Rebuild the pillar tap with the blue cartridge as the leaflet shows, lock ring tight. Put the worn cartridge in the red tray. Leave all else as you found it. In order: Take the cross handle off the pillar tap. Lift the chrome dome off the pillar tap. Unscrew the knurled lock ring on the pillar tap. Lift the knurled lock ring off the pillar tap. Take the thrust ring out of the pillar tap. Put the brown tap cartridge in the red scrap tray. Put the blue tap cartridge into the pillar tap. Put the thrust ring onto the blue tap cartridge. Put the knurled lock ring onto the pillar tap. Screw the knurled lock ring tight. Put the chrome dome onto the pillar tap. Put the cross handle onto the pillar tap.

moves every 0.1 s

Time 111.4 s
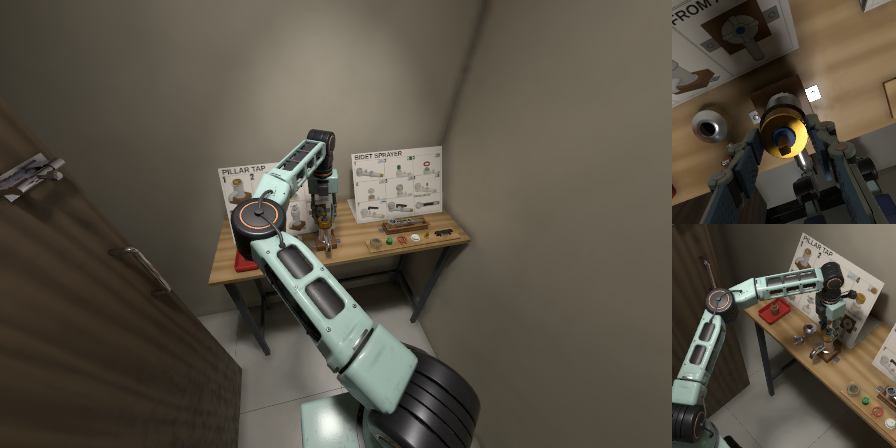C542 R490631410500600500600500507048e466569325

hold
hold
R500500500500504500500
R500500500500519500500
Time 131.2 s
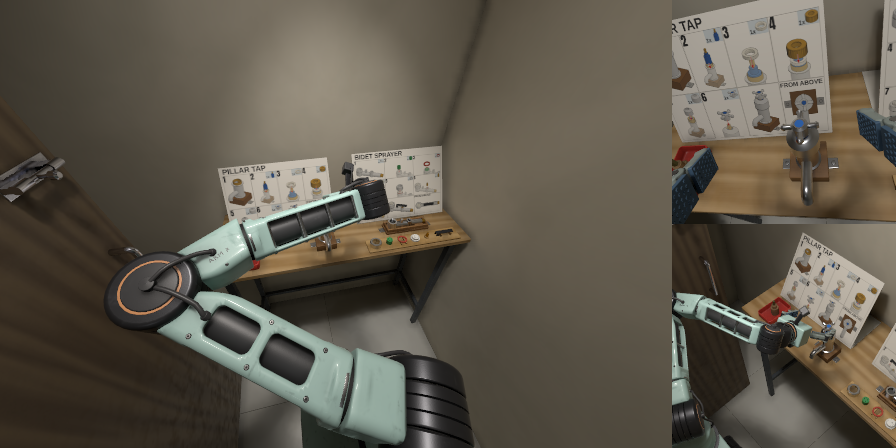C542 R494603392466558574591500542138e446564289

done
